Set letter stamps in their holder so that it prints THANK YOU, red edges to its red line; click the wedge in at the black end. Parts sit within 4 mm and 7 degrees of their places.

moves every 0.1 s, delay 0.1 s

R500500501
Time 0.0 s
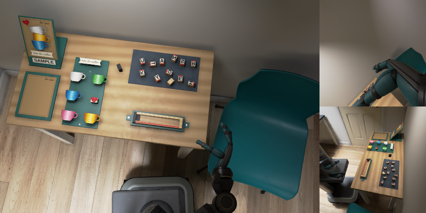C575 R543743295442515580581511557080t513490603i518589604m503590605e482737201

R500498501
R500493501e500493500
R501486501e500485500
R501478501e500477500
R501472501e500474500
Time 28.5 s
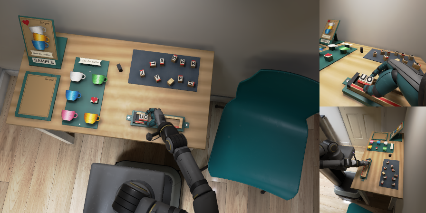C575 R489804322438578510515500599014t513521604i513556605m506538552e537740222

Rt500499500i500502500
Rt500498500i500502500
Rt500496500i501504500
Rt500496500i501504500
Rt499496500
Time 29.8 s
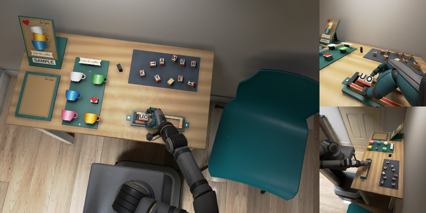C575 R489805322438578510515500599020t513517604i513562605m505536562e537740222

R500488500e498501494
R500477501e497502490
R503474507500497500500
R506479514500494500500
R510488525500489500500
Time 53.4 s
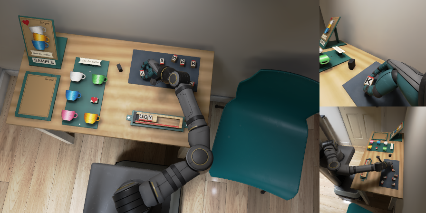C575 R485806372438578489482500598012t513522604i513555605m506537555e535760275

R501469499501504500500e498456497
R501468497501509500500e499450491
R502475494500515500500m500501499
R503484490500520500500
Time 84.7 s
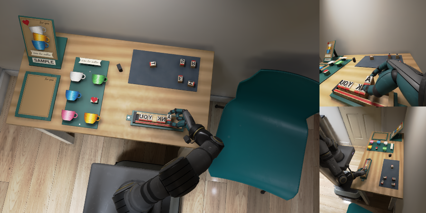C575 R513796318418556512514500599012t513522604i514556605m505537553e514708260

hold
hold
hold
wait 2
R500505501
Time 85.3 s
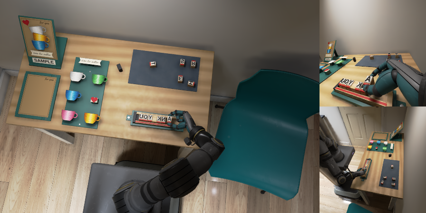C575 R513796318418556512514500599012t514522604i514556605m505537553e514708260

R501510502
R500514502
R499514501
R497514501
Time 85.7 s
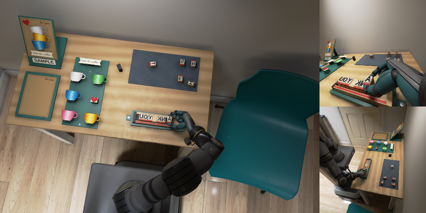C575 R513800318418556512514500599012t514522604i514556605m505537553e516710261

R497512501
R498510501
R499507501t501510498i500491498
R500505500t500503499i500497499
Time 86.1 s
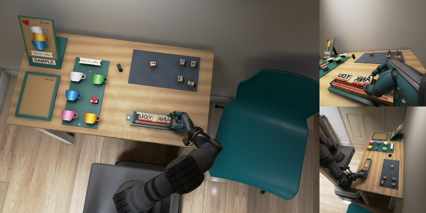C575 R512804318418556512514500599012t514522604i513556605m505537553e518712262

R500503500t500499500i500501500
Ri501501500
Rt500498500i501502500
Rt500498500i500502500
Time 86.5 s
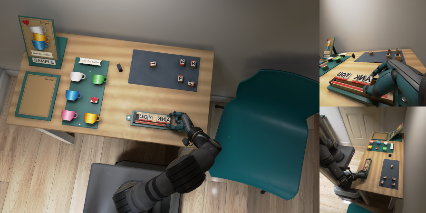C575 R512804318418556512514500599015t514520604i514558605m505537553e519712263

Rt500496500i500503500
Rm500499502
Rm500500505
Ri499501500m500499506
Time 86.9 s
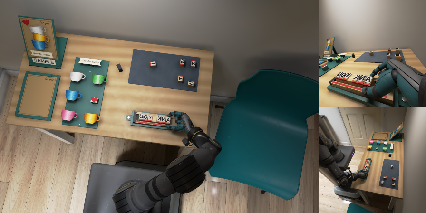C575 R512804318418556512514500599019t513517604i514561605m505537555e519712263

Rt499499500i499501500m500500505
Rm500500504
Rm500500503
hold
hold
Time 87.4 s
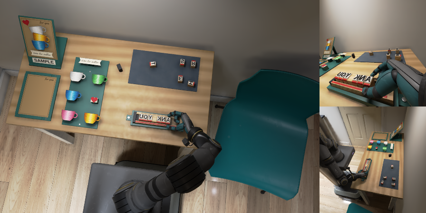C575 R512804318418556512514500599020t513516604i513562605m505536562e519712263

R500488500
R500477501500501500500
R501474501500505499500
R502480503500509499500
R504489505499515498500e486486487
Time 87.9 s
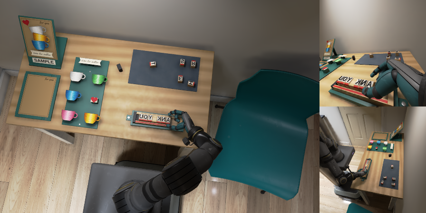C575 R513797319419557515519500598020t513516604i513562605m505536562e513707260

R506495507499520497500
R508498510499523497500
R509500513498524496500
R511500516498524496500
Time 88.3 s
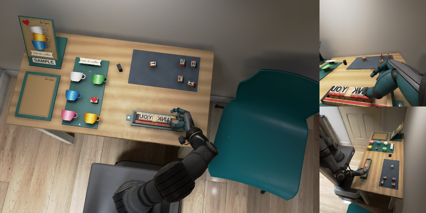C575 R515796322426559531539500592020t513516604i513562605m505536562e509703257

R513500517498524496500
R514499518498524497500
R515499520498524497500
R514499520497524497500
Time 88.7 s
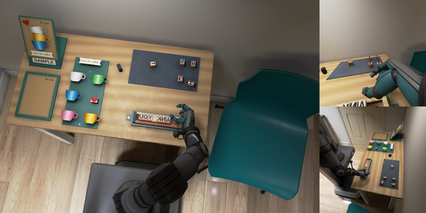C575 R520796328440563549563500578020t513516604i513562605m505536562e504701256

R513499520497524497500
R511499519497524497500
R510499519496524497500
R509499518496524498500
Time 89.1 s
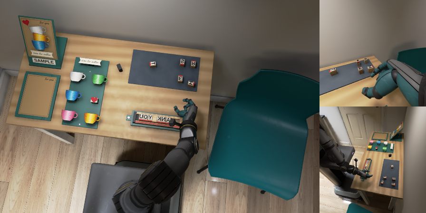C575 R525796335457567561582500557020t513516604i513562605m505536562e499700258

R508499517496524498500
R507499515496524498500
R506500513496525498500
R505501512496525499500
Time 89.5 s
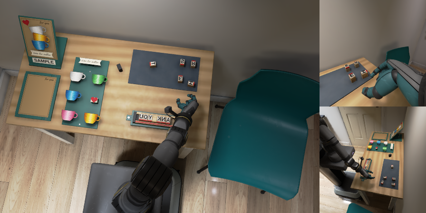C575 R528796341477571567594500533020t513516604i513562605m505536562e494699262

R506503511496525499500
R507505512496525500500
R508507513496525500500
R507509513496525500500
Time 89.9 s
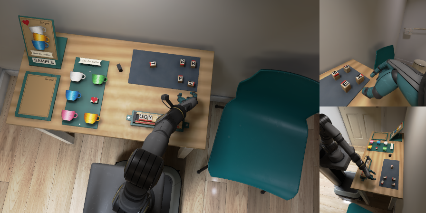C575 R531797345496574567600500505020t513516604i513562605m505536562e490701269

R507509512496524500500
R505508509496520501500
R504506507497516501500
R502503504498510501500
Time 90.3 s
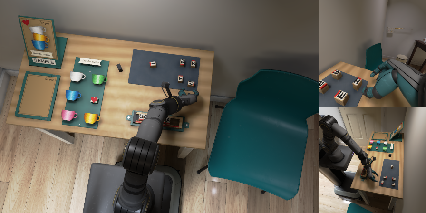C575 R533800349513577563598500479020t513516604i513562605m505536562e489705276

hold
hold
hold
hold
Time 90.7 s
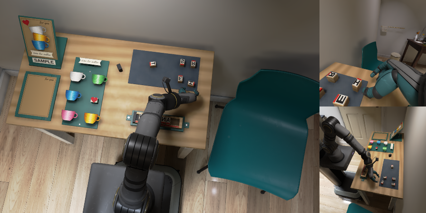C575 R534800349516578561596501473020t513516604i513562605m505536562e489705277

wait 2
R504501512
R507503524500499499500
R508505528
R507508523
R504510513
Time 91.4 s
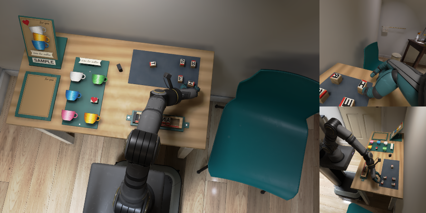C575 R536802357517578561597500474020t513516604i513562605m505536562e490709282

R502513506
R500514502
R500513500t500503500i500497500
R500510500t500505500i500495500
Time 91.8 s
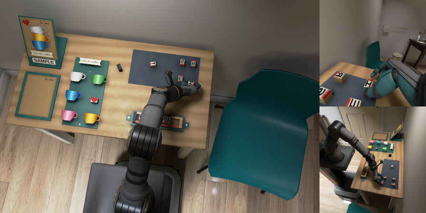C575 R536806358517578561597500474020t513516604i513562605m505536562e491712286

R501506500t500505500i500495500
Rt500505500i500495500
Rt500504500i500495500
Rt500502499i500497499
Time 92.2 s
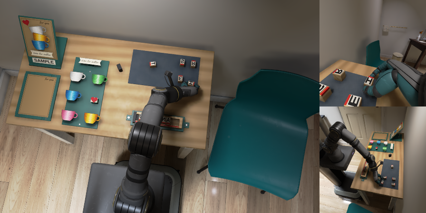C575 R536808358517578561597500474013t513521605i513557606m505536562e491713286

Rt500507498i501493498m500500499
Rt501512497i502488497m500500497
Rt501514496i502487496
R500494500m500500497
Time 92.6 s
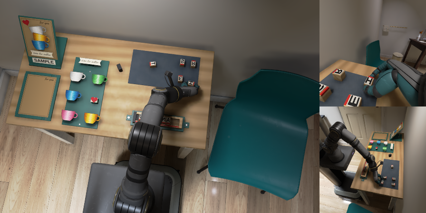C575 R536808358517578561597500474011t513522604i513555605m505537559e491713286

R500482500t501514496i501487496m500500497
R499472499500502500500
R498467497500506500500m500500497
R496472492500512500500
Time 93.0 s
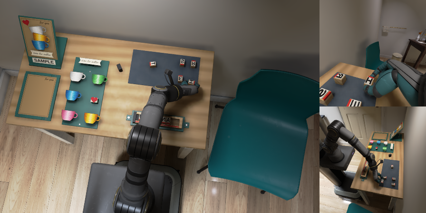C575 R536801358518578560596500472011t513522604i512555605m506537556e490709283

R492480488500518500500
R489490483500522500500m500500498
R487496479500524500500
R486499476500525500500
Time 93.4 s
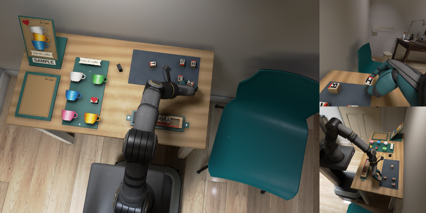C575 R533796353531577555587500451011t513522604i512555605m506537554e488708281

R486500474500525500500t501513497m500501499
R486500474499525500500
R486500474499525500500
R486500475499525500500
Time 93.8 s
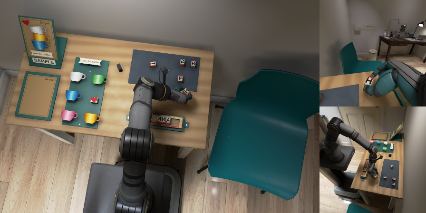C575 R528796342548577542566500425012t513522604i512555605m506538553e486709283

R486500475500525500500
R487500475500525500500
R487500475500525500500
R487500475500524500500
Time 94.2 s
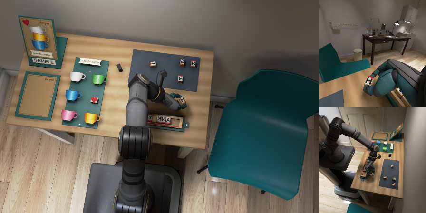C575 R524796335557577529545500411012t513522604i512555605m506538553e485710285

R487500475500524500500
R487500475500524500500
R487500475500525501500
R488500477500525501500
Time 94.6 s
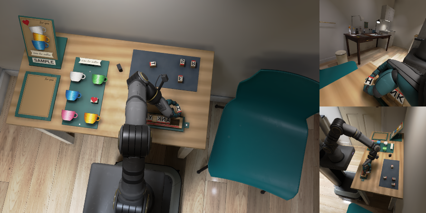C575 R519796324563577510515500401012t513522604i512555605m506538553e485711286

R490500479500525500500
R493500484499523500500
R495500488499519500500
R497500493500513500500
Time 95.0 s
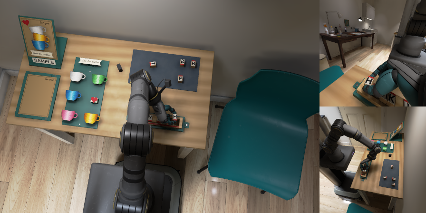C575 R516796318563577493489500401012t513522604i512555605m506538553e486712287

R499500496500507500500
hold
hold
hold
